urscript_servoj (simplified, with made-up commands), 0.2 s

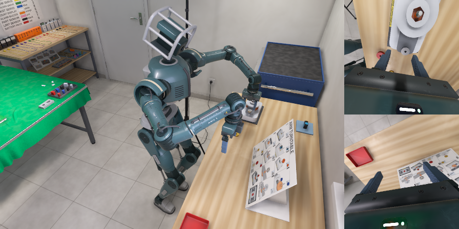R joints 88 45 -63 91 89 -115 46, 487 -252 312, 0 0 -100, 0 100 0, 110. L joints 86 64 -98 104 86 -80 -47, 439 323 115, -1 0 -100, 100 5 -1, 57. Torso joints 417. Base. Camera 669 -993 1037, -42 67 -61, 86 51 -3
right: servoj([1.5341, 0.7769, -1.1052, 1.5903, 1.5513, -2.0095, 0.8026])
right: rq_move(0)
left: servoj([1.5042, 1.1168, -1.7078, 1.8157, 1.4962, -1.3943, -0.8157])
left: rq_move(124)
set_torso([0.417])
set_base([0.000, 0.000, 0.0000])

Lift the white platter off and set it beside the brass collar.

left: servoj([1.5230, 1.1965, -1.6787, 1.7510, 1.5242, -1.4336, -0.9635])
set_base([0.000, 0.000, 0.0002])
